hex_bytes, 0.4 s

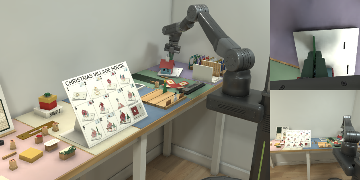R 268 657 2420, -12 99 3, 95 12 -28, 3. Base. Camera 1580, 1 34 94, 100 -2 0

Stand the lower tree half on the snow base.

80478C86669C80B7FFFF6800800800
